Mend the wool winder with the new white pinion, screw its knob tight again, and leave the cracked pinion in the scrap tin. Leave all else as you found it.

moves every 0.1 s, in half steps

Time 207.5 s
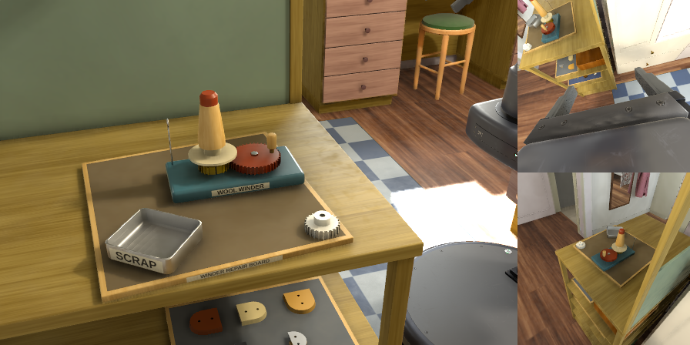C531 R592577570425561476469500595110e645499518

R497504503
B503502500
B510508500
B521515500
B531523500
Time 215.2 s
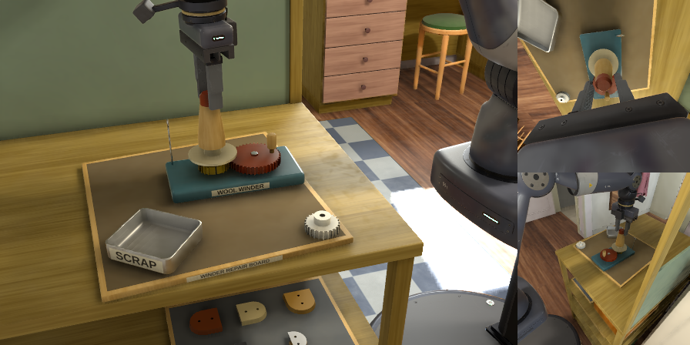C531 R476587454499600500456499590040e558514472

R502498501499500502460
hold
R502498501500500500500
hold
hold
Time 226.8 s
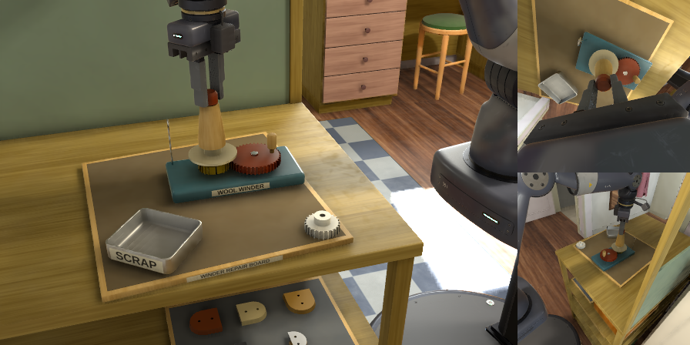C531 R476586454499600500548501587027e559514472

R503494500501408498500
R503494500501430498500
R503494500500462500500
hold
R503494500500498500500
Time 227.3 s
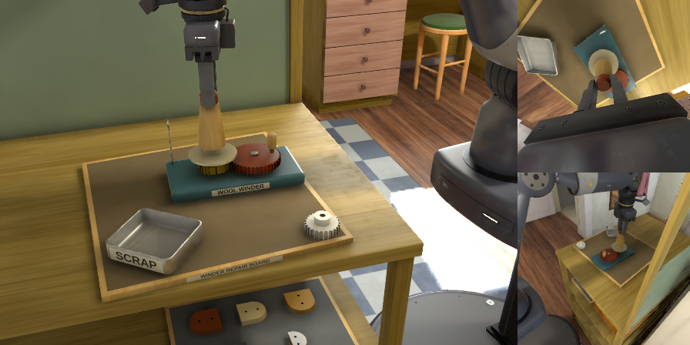C531 R476586454499600500499500600027e558514472

hold
R503494500500500500510
R503494500500500500509
hold
hold
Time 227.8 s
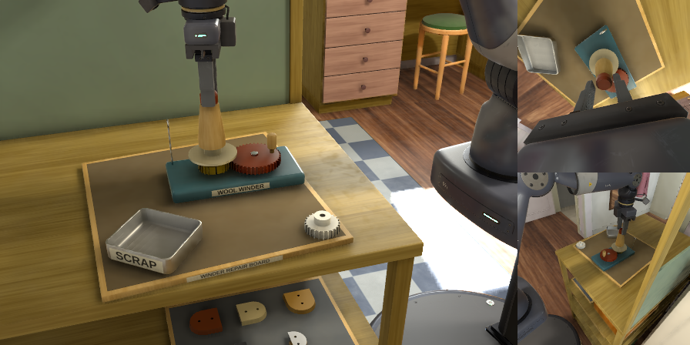C531 R476586453499600500498500600036e558514472

R502500501500504500500
R502500501500524500500
R502500501500550500500
R502498501500580500500
R502498501500600500500
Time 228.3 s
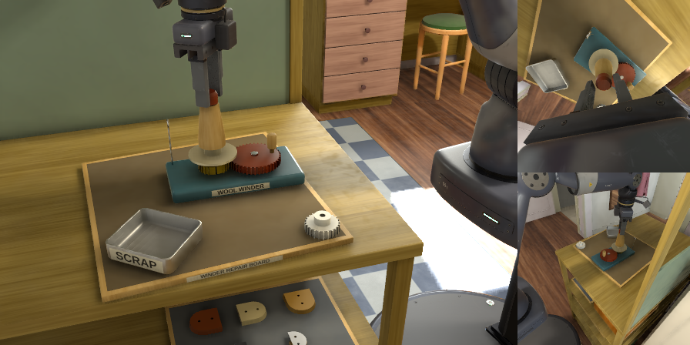C531 R476586453499600500533500594036e558514472

R502498501500610500500
R502500501500612500500
R502500501500612503500
R502500501500612503500
R503498500500612500500
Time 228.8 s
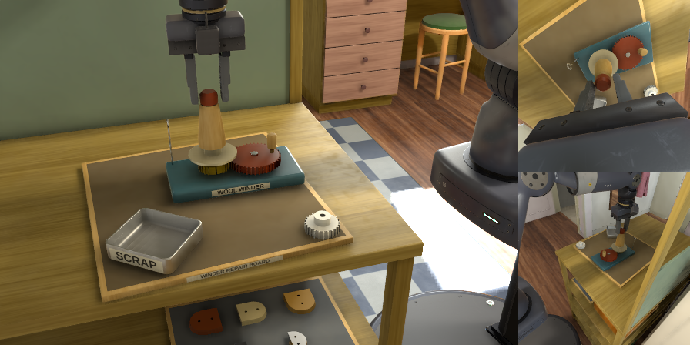C531 R476586454499600500600501510036e559514472

R502498501500612500500
R502498501500612500500
R502498501499612502500
R502500501499614502500
R502500501500612500500
